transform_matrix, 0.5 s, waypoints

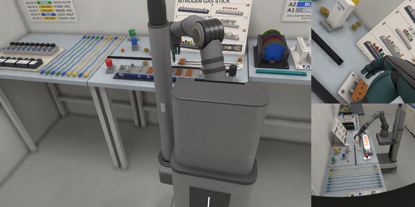R 514 254 909, 2 1 -100, 100 0 2, 66, tips 13 0 104, 18 79 105, 3 79 105. Base. Camera -615 -11 1509, 74 27 -62, 27 -96 -9
matrix: -0.002 1.000 0.025 0.514 1.000 0.002 0.006 0.254 0.006 0.025 -1.000 0.909; gripper: 0.066; thumb: 0.013 0.000 0.104; index: 0.018 0.079 0.105; middle: 0.003 0.079 0.105
base: 0.000 0.000 0.000

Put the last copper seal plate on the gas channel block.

matrix: -0.001 1.000 0.027 0.543 1.000 0.001 0.004 0.225 0.004 0.027 -1.000 0.893; gripper: 0.067; thumb: 0.013 -0.001 0.104
base: 0.000 -0.001 0.001
